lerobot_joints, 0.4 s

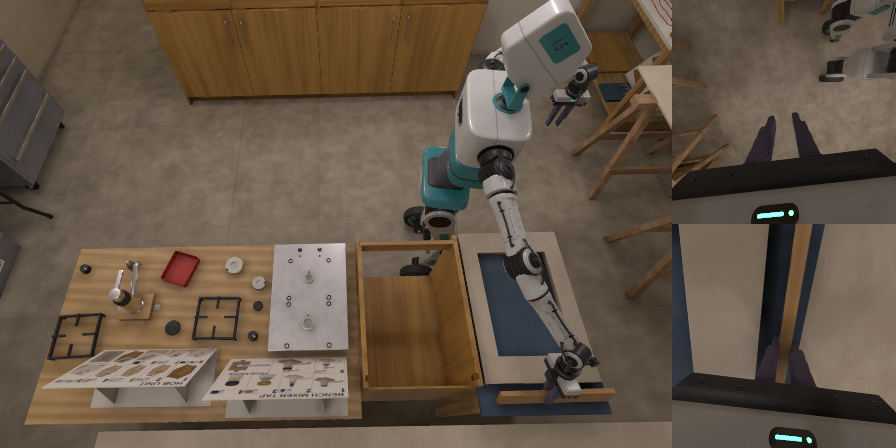R joints 64 78 -93 33 97 -53 -51, 312 -864 837, 6 -37 -93, 15 -91 37, 18. L joints 99 59 -95 117 96 -90 -25, 400 250 977, 0 0 -100, -99 -12 0, 31. Torso joints 383. Base. Camera -359 -1050 2258, -8 46 -88, 99 14 -2
{"right_j1.pos": 63.9, "right_j2.pos": 78.3, "right_j3.pos": -92.6, "right_j4.pos": 33.1, "right_j5.pos": 96.9, "right_j6.pos": -52.6, "right_j7.pos": -51.0, "right_grip.pos": 14, "left_j1.pos": 99.3, "left_j2.pos": 58.8, "left_j3.pos": -95.5, "left_j4.pos": 117.4, "left_j5.pos": 95.5, "left_j6.pos": -89.9, "left_j7.pos": -24.5, "left_grip.pos": 24, "t1.pos": 382.7, "forward.pos": 0.0, "left.pos": 0.0, "turn_left.pos": 0.0}

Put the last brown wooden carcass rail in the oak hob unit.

{"right_j1.pos": 73.7, "right_j2.pos": 86.6, "right_j3.pos": -87.0, "right_j4.pos": 40.3, "right_j5.pos": 92.1, "right_j6.pos": -68.8, "right_j7.pos": -60.3, "right_grip.pos": 0, "left_j1.pos": 99.3, "left_j2.pos": 58.9, "left_j3.pos": -95.5, "left_j4.pos": 117.5, "left_j5.pos": 95.5, "left_j6.pos": -89.9, "left_j7.pos": -24.5, "left_grip.pos": 24, "t1.pos": 382.9, "forward.pos": 0.0, "left.pos": 0.0, "turn_left.pos": 0.0}
